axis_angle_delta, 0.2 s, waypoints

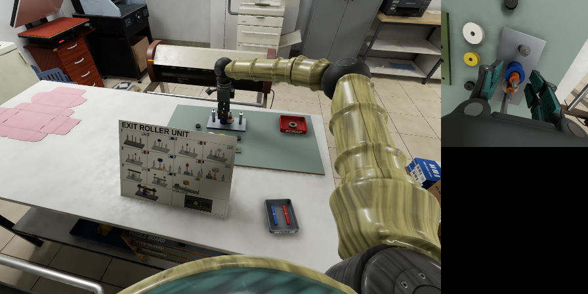R 906 -403 86, 0 0 -100, 85 -53 0, 55. Base. Head -24 46. Camera 124 -34 726, 64 -28 -72, -41 -91 0

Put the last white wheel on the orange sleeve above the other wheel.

position: 0.0 0.1 0.5
base: 0.0 0.0 0.0
head: 0.1 0.0
